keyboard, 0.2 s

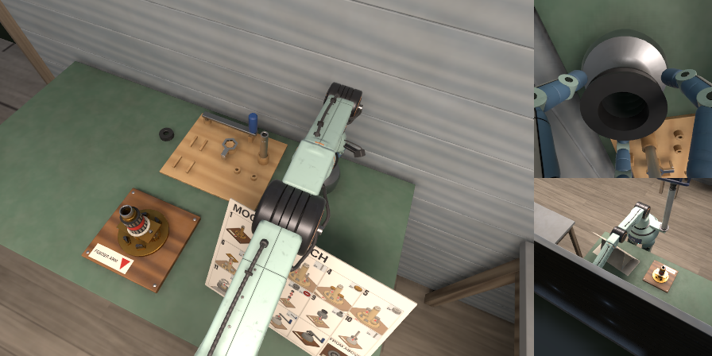R 199 767 525, 2 100 2, -91 2 -41, 92, tips 0 -52 146, 48 28 147, -47 27 146. Base. Camera 867, 3 86 51, 100 -4 0

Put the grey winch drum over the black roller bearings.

> x4 thumb 0 -4 0 index -1 0 0 middle 1 -1 0
